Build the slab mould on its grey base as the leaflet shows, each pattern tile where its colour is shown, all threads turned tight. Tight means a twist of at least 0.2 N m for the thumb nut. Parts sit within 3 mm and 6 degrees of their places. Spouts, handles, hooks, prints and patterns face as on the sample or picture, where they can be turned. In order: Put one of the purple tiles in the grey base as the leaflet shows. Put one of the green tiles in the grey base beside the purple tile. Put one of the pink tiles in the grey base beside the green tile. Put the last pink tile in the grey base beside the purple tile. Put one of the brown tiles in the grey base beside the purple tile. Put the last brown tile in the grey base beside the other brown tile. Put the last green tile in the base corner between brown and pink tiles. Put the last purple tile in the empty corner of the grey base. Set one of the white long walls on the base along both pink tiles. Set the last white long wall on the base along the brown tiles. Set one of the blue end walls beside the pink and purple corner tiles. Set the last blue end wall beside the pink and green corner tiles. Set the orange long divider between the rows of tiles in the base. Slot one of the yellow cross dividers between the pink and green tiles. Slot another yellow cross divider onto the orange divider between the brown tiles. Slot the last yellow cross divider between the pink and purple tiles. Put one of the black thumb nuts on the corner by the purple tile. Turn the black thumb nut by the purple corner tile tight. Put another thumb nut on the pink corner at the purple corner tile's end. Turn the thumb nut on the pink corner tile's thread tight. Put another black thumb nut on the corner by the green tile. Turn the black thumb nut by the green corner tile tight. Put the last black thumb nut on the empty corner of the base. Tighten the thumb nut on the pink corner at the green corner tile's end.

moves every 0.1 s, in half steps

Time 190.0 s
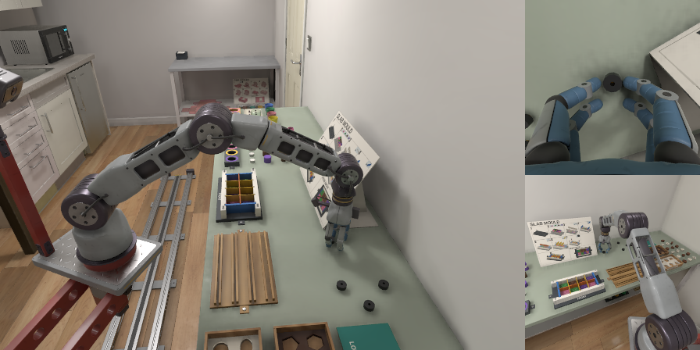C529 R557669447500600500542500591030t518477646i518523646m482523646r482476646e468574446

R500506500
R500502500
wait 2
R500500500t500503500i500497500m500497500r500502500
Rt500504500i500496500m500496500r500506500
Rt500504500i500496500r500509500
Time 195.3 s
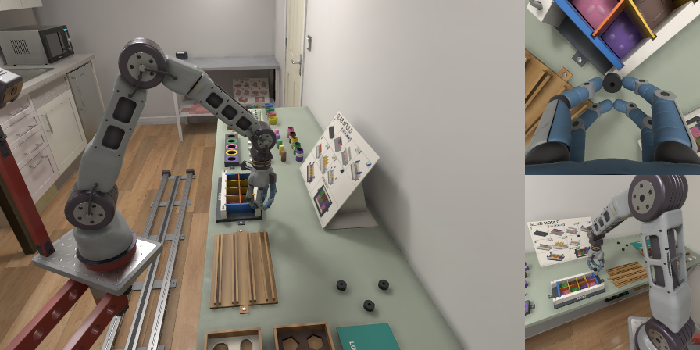C529 R499657479500600500560500580025t518480647i518521647m482508643r482493643e427536459

R493500508500470500500i500504500m500503500
R484502512500462500500t500498500i500503500
R479502514500462500500t500501500i500501500m500508502r500492502
R483500511500476500500i500499500m500509503r500489503
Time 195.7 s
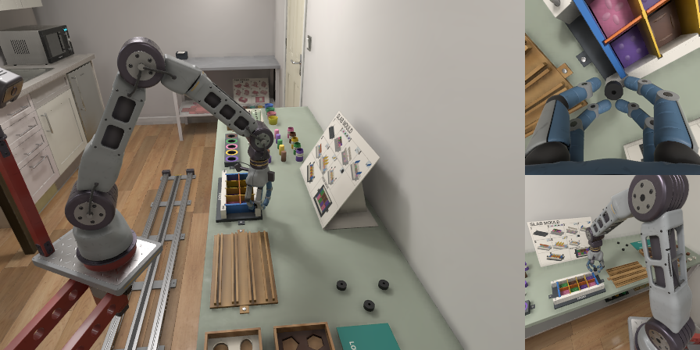C529 R496657481500600500540500592031t518477647i518525646m482512644r482489643e425536460

R493500505500490500500i500498500m500509503r500490503
Rr500493502
Rm500503501
Rm500502500
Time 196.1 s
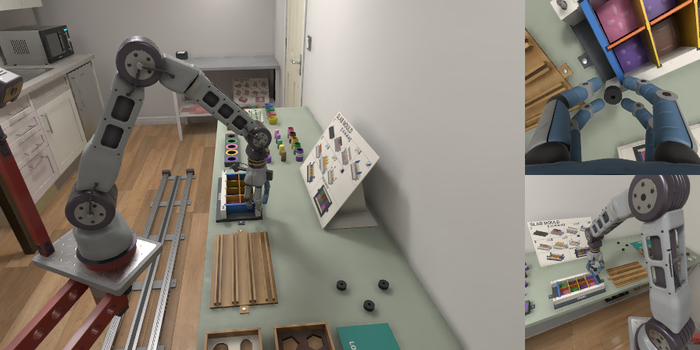C529 R495657482500600500535500594029t518478647i518523646m482521646r482479647e425535460

R500500500500476500500t500503500i500497500m500497500r500504500
R500500500501434498500t500505500i500495500m500495500r500505500
R500500500503402499500t500505500r500505500
R501500498502390501500t500505500i500495500m500495500r500505500
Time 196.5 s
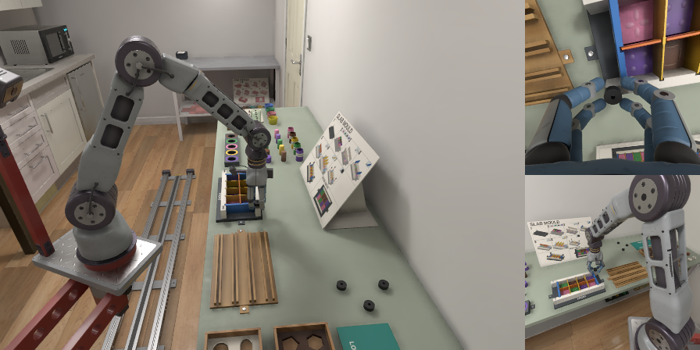C529 R495657482500600500498500600020t518482647i518519646m482518647r482483647e424535460

R501500498500388500500t500505500i500495500m500495500r500505500
R500500500500386500500t500505500i500495500m500495500r500505500
R499500502500386500500t500505500i500495500m500495500r500505500
R502500501500386500500t500505500i500495500m500495500r500505500
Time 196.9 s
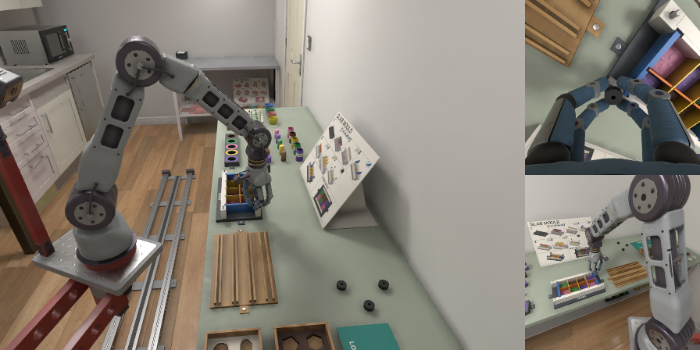C529 R495657482500600500428500569009t518489647i518513646m482512647r482488647e425535460

R500500500501386498500t500505500i500495500m500495500r500505500
R500500500501386498500t500505500i500495500m500501500r500505500
R498500499500410500500t500504500i500495500m500502500r500505500
R500500500500452500500t500504498i500494497m500494498r500507497
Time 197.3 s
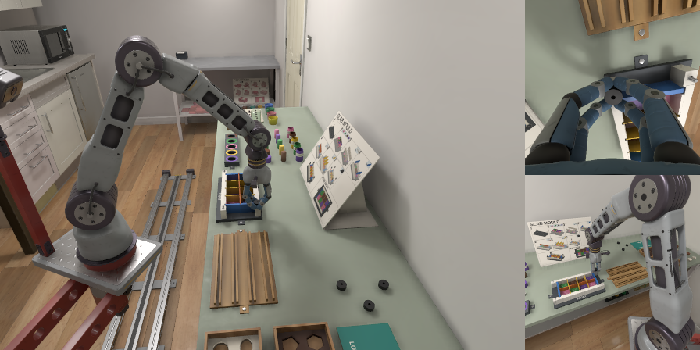C529 R495657482501600500400501508000t518494647i518509647m482509646r482492647e424535460

R498500499500510500500t500505497i500491495m500490496r500510495
R498500499500568500500t500506497i500490495m500488496r500512494
R501498498499606502500t500507497i500489495m500488495r500513494
R501498498499620502500t500506498i500491497m500490497r500510496
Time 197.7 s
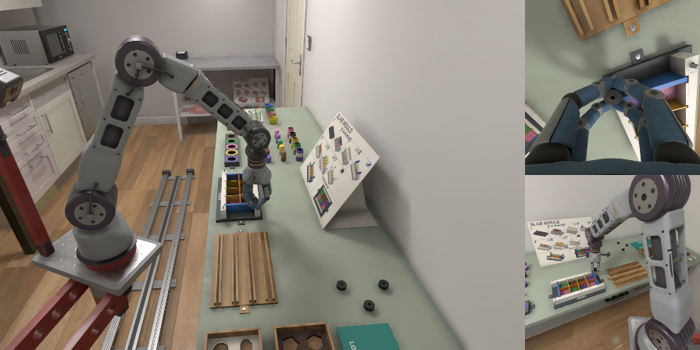C529 R495657482500600500406500535000t519496646i518506645m482506646r482495646e424535460

R501498498500620500500i500492497m500490496r500510496
R500498500500620500500t500505497i500492496m500489495r500510495
R500498500500620500500t499506497i500490495m500487494r500512494
R500498500500620500500t499507497i500488495m500486494r500513494
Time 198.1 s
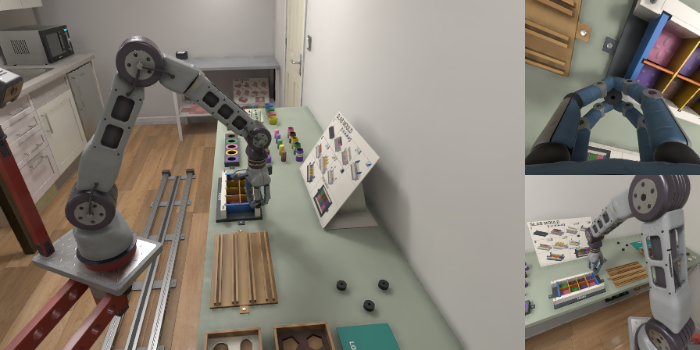C529 R495657482500600500463500593000t519498645i518504645m482504645r482497645e425535460

R501498498498620499500t499508496i500487494m500486493r500513493
R501498498499620502500t499509495i500486493m500484492r500514492
R500498500499620502500t499510495i500485492m500482491r500516491
R500498500500620500500t499511494i500483491m500481490r500517491
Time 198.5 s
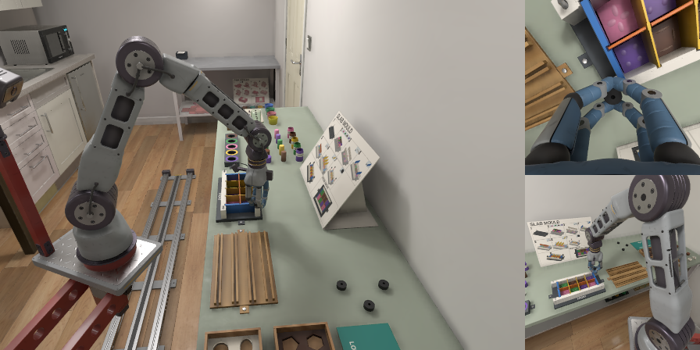C529 R495657482500600500534500594000t519498645i518504645m482505646r482498645e425535460

R503498499498620499500t499512494i500482490m500480489r500518490
R501498498500620500500t499513493i500481489m500479488r500519489
R501498498500620500500t499514492i500480488m500478487r500521487
R501498498500620500500t499515492i500479488m500477487r500522487
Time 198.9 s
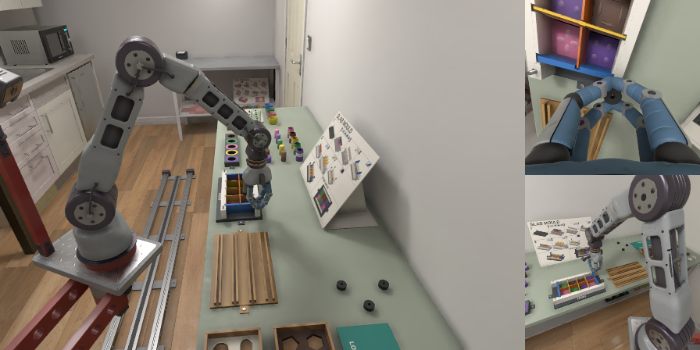C529 R495657482500600501596500528000t519497646i518504645m482504646r482497645e425535460

R501498498500620500500t499516491i500478487m500476486r500523486
R501498498500620500500t499517490i500476486m500475485r500524485
R501498498500620500500t499518490i500475485m500474484r500525484
R501498498499620502500t499519489i500475484m500473483r500526483
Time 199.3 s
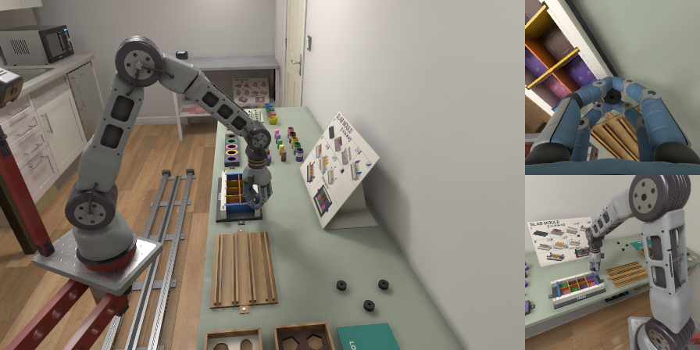C529 R495657482500600501590500457000t519497646i518504645m482504646r482497645e424535460

R501498498499620502500
R501498498497620501500
R501498498498620499500
R501498498498620499500
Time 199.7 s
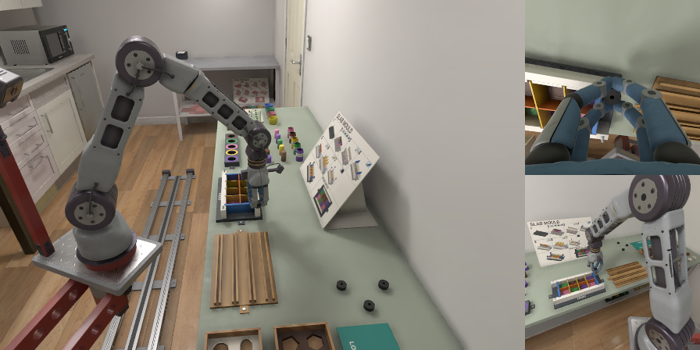C529 R495657482500600501518501402000t519496646i518504645m482504646r482497645e424535460

R501498498500620500500
R503498499500620500500
R503498499500620500500
R503498499499620502500i500475485
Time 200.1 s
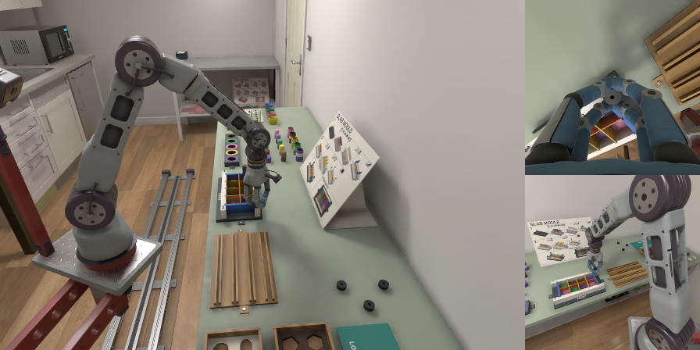C529 R495657482501600501439501420000t519496646i518503645m482503646r482498645e424535460

R501498498499596502500
R501498498498550499500
R501498498498514499500
Rr500526484
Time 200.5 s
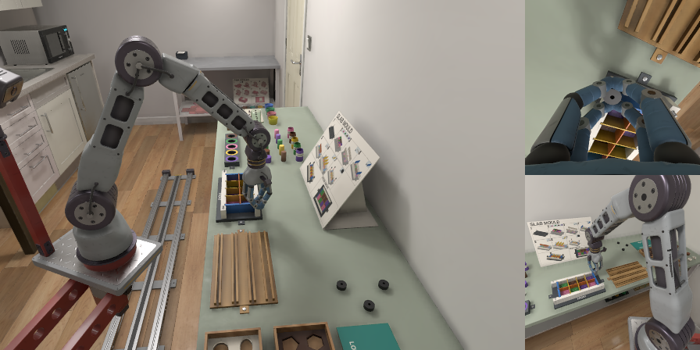C529 R495657482501600500412501453000t519496646i518503645m482504646r482498645e424535460

hold
Ri500476485m500474483r500525484
R501498498500496500500t500513492i500483490m500481488r500518489
R501498498500484500500t500500498i500498498m500497497r500502498
R501498498500446500500t499491500i500509501m500508500r500490501
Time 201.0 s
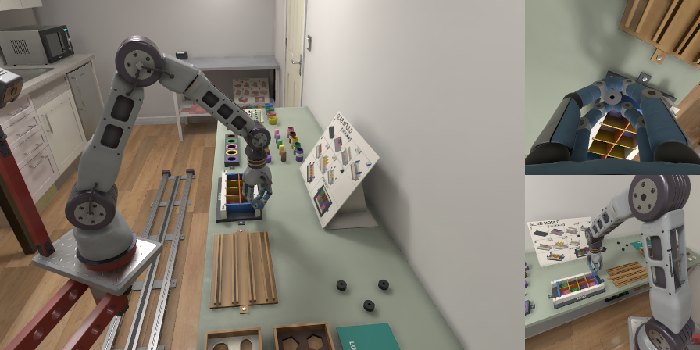C529 R495657482500600500413500450000t519497645i518503645m482503645r482497645e424535460

R501498498500408500500t499489501i500511502m500510501r500489501
R501498498500384500500t499489502i500511502m500512502r500489501
R500498500502378501500m500511502r500492501
R500500500502378501500t500499501i500502501m500504502r500497501
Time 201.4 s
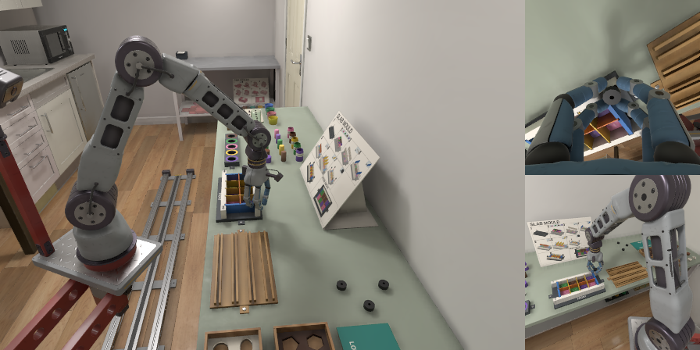C529 R495657482500600500467500406014t518485647i518515646m482514646r482486646e424535460

R500500500503380499500t500502500i500499500m500499500r500501500
R500500500501380498500r500502500
R500500500500380500500
R500500500500380500500m500499500
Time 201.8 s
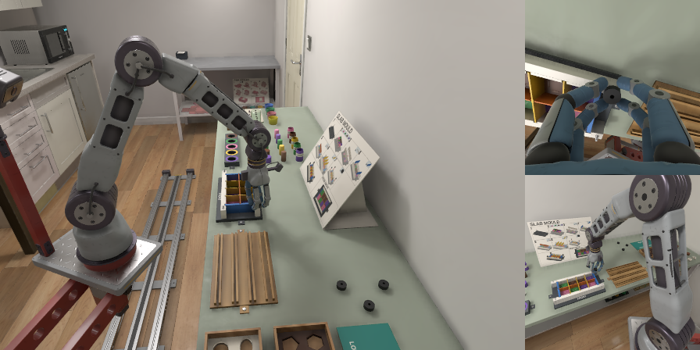C529 R495657482500600501548500412011t518487647i518514647m482514646r482486647e424535460

R500500500500380500500
R500500500501380498500
R500500500500380500500
R500500500502382501500
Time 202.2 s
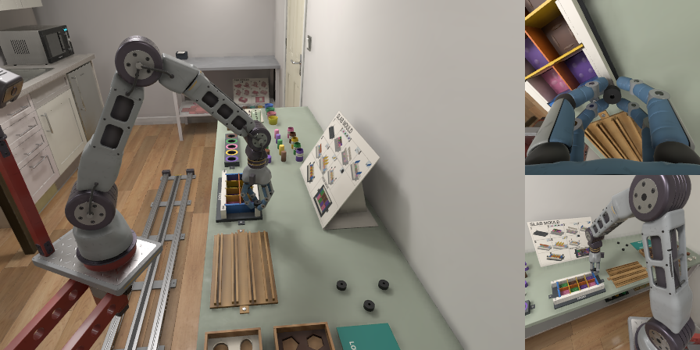C529 R495657482500600501594500467011t518487647i518514647m482514647r482486647e424535460

R500500500502380501500
R500500500500380500500
R500500500500380500500
R499500502500380500500
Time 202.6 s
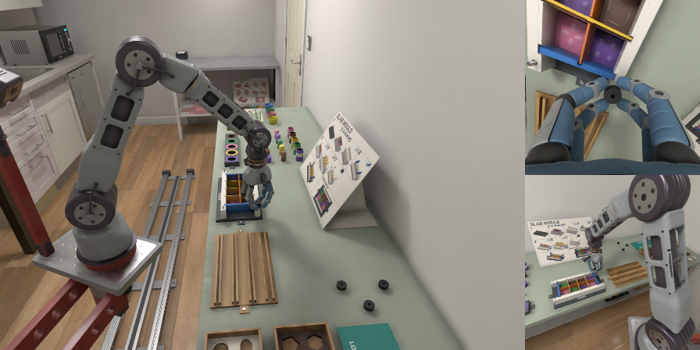C529 R495657482500600500583500556011t518487647i518514647m482514647r482486647e425535460

R500500500500380500500
R500500500501380498500
R500500500502382501500
R500500500502382501500
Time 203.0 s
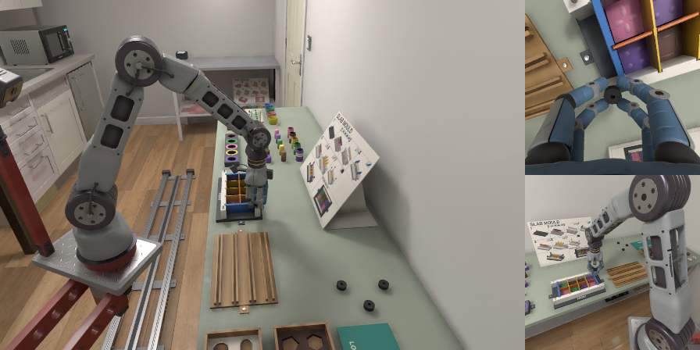C529 R495657482500600500514500599011t518487647i518514647m482514647r482486647e424535460

R500500500500380500500
R500500500501380498500
R500500500500380500500
R500500500500380500500
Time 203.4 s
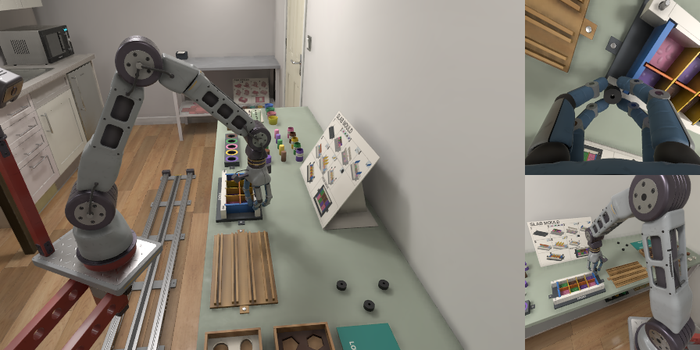C529 R495657482500600500436500577011t518487647i518514647m482514647r482486647e424535460

R500500500500380500500
R500500500501380498500
R500500500500388500500
R500500500500426500500
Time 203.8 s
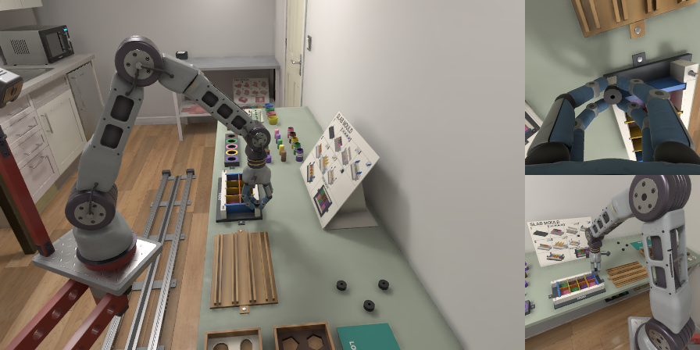C529 R495657482501600500400501506011t518487647i518514647m482514647r482486647e424535460

hold
hold
hold
R500500500500504500500t500504500i500497500m500496500r500503500
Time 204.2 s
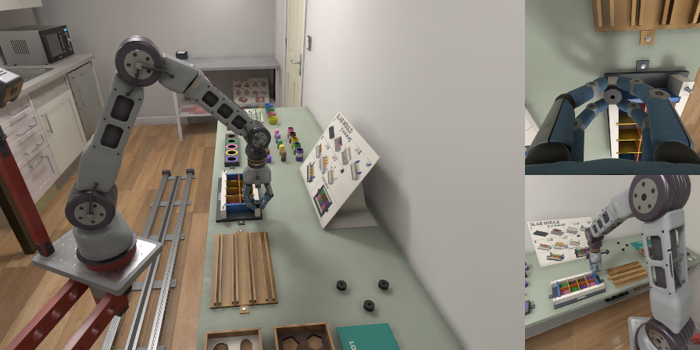C529 R495657482501600500400501493011t518487647i518514647m482513647r482486647e424535460

R500500500500514500500t500505500i500495500m500495500r500505500
R500500500500552500500t500505500i500495500m500495500r500505500
R500500500500592500500t500505500i500495500m500495500r500505500
R500500500500614500500t500505500i500495500m500494500r500505500
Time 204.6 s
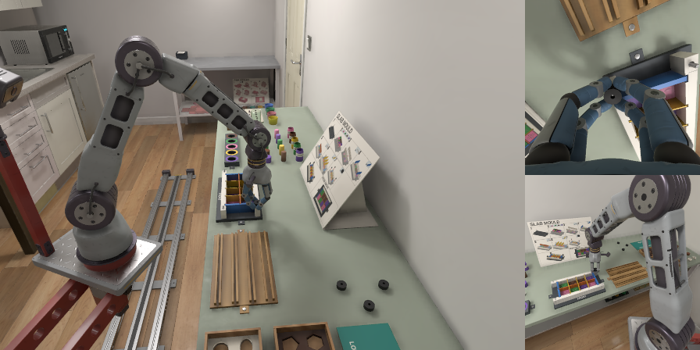C529 R495657482501600500403500526001t518492647i518509647m482509647r482492647e424535460

R500500500500620500500t500502499i500499499m500497499r500501499
R500500500500620500500t500510495i500488494m500486493r500512494
R500500500499620502500t500517491i500477488m500476487r500523488
R500500500499620502500t500522488i500471483m500470482r500529483
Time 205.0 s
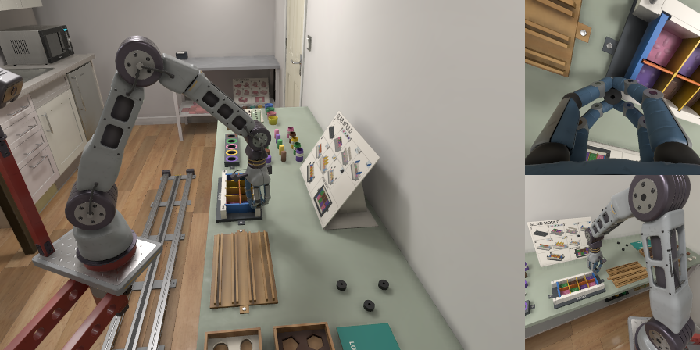C529 R495657482500600500463500593000t519497645i518504645m482504645r482497645e424535460

R500500500500620500500
R500498500500620500500t499518490r500525485
R500498500500620500500
R500498500500620500500
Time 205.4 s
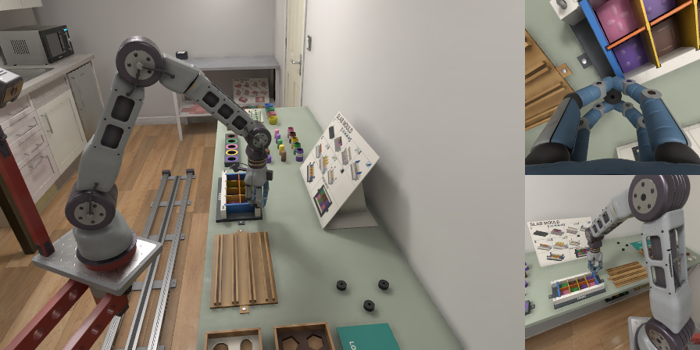C529 R495657482500600500544500590000t519496646i518504645m482504646r482497645e425535460

R500498500500620500500
R500498500499620502500
R500498500499620502500
R500498500500620500500i500475485
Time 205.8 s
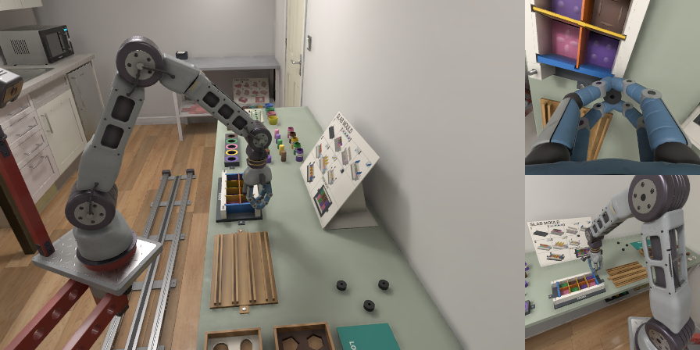C529 R495657482499600501596500528000t519496646i518503645m482504646r482498645e425535460

R500498500498620499500
R500498500500620500500
R500498500500620500500
R500498500500620500500t500519489
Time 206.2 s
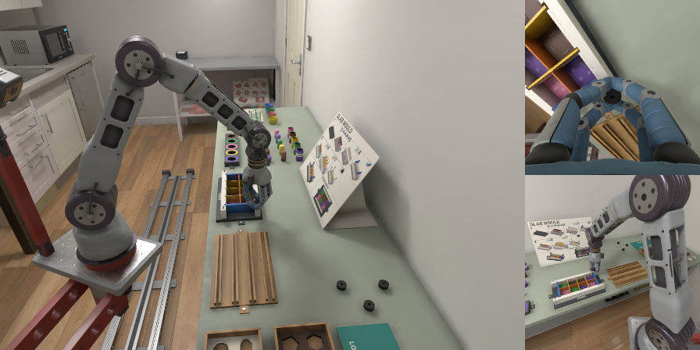C529 R495657482500600501585500447000t519496646i518503645m482504646r482498645e425535460

R500498500499620502500
R500498500499620502500
R500498500498620499500t499519489
R500498500498620499500
